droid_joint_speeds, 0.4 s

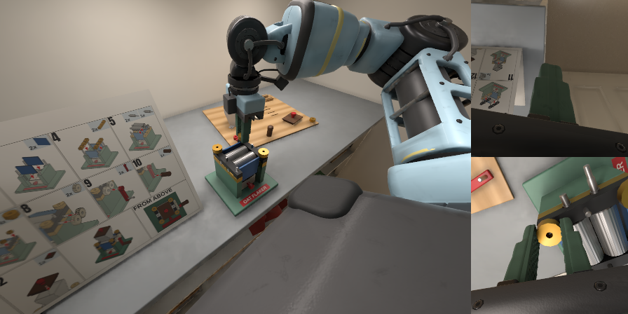R joints 158 60 -112 115 -69 92 161, 441 -303 131, 0 0 -100, -95 33 0, 23. L joints 166 69 -98 113 120 -115 35, 375 362 248, 0 0 -100, 26 97 0, 0. Torso joints 360. Base. Head -42 44. Camera 192 -55 385, 54 -48 -69, -67 -75 0

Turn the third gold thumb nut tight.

[0.00, 0.00, 0.00, -0.01, 0.00, 0.01, 0.00, 0.65, 0.00, 0.00, 0.00, 0.00, 0.00, 0.00, 0.00, 1.00, 0.000, 0.000, 0.000, 0.000, 0.00, 0.00]
